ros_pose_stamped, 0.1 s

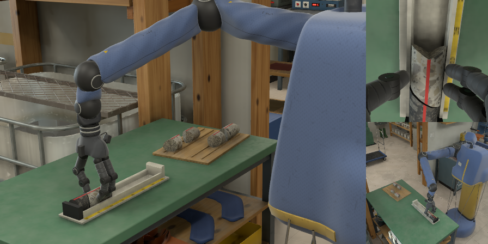R 782 173 912, -1 0 -100, -100 -9 1, 48, tips 0 -36 177, 15 35 178, -15 35 179. Base. Camera -567 1261 1644, 64 -71 -29, -75 -66 -3
pose: {position: {x: 0.7824, y: 0.1729, z: 0.9118}, orientation: {x: 0.738, y: -0.675, z: -0.006, w: 0.004}}
gripper: {position: 0.0480}
thumb: {thumb_x: 0.0000, thumb_y: -0.0357, thumb_z: 0.1767}
index: {index_x: 0.0152, index_y: 0.0349, index_z: 0.1784}
middle: {middle_x: -0.0152, middle_y: 0.0349, middle_z: 0.1788}
base: {forward: 0.0000, left: 0.0000, turn_left: 0.000}

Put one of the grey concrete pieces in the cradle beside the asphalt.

pose: {position: {x: 0.7836, y: 0.1710, z: 0.9377}, orientation: {x: 0.738, y: -0.675, z: -0.006, w: 0.004}}
gripper: {position: 0.0659}
thumb: {thumb_x: 0.0000, thumb_y: -0.0451, thumb_z: 0.1767}
index: {index_x: 0.0152, index_y: 0.0443, index_z: 0.1784}
middle: {middle_x: -0.0152, middle_y: 0.0444, middle_z: 0.1787}
